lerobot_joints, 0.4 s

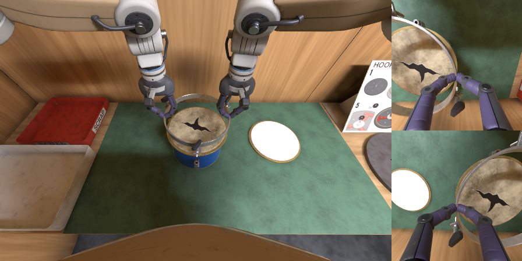R joints 116 2 -115 78 -72 29 75, 435 -109 207, 0 0 -100, 0 100 0, 0, tips 0 -7 145, 0 5 145. L joints 116 2 -114 78 -72 29 75, 434 104 208, 0 0 -100, 1 100 0, 0, tips 0 5 145, 0 -7 146. Torso joints 520. Base. Head 0 53. Camera 96 0 580, 59 0 -80, 0 -100 0
{"right_j1.pos": 116.1, "right_j2.pos": 2.4, "right_j3.pos": -115.2, "right_j4.pos": 78.1, "right_j5.pos": -71.7, "right_j6.pos": 29.2, "right_j7.pos": 74.7, "right_grip.pos": 0, "right_thumb_x.pos": 0.0, "right_thumb_y.pos": -7.0, "right_thumb_z.pos": 144.6, "right_index_x.pos": 0.0, "right_index_y.pos": 5.5, "right_index_z.pos": 145.1, "left_j1.pos": 115.8, "left_j2.pos": 1.9, "left_j3.pos": -114.3, "left_j4.pos": 77.7, "left_j5.pos": -72.2, "left_j6.pos": 28.9, "left_j7.pos": 74.7, "left_grip.pos": 0, "left_thumb_x.pos": 0.0, "left_thumb_y.pos": 5.5, "left_thumb_z.pos": 145.1, "left_index_x.pos": 0.0, "left_index_y.pos": -7.0, "left_index_z.pos": 145.6, "t1.pos": 520.0, "forward.pos": 0.0, "left.pos": 0.0, "turn_left.pos": 0.0, "pan.pos": 0.1, "tilt.pos": 53.3}

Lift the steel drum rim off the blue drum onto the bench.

{"right_j1.pos": 116.2, "right_j2.pos": 1.7, "right_j3.pos": -115.1, "right_j4.pos": 77.5, "right_j5.pos": -71.8, "right_j6.pos": 29.5, "right_j7.pos": 74.8, "right_grip.pos": 0, "right_thumb_x.pos": 0.0, "right_thumb_y.pos": 29.3, "right_thumb_z.pos": 116.3, "right_index_x.pos": 0.0, "right_index_y.pos": -41.9, "right_index_z.pos": 98.9, "left_j1.pos": 115.9, "left_j2.pos": 2.6, "left_j3.pos": -114.2, "left_j4.pos": 78.3, "left_j5.pos": -72.1, "left_j6.pos": 28.7, "left_j7.pos": 74.7, "left_grip.pos": 0, "left_thumb_x.pos": 0.0, "left_thumb_y.pos": -31.6, "left_thumb_z.pos": 115.1, "left_index_x.pos": 0.0, "left_index_y.pos": 41.8, "left_index_z.pos": 98.4, "t1.pos": 520.1, "forward.pos": -2.3, "left.pos": 41.2, "turn_left.pos": 0.0, "pan.pos": 0.3, "tilt.pos": 53.3}
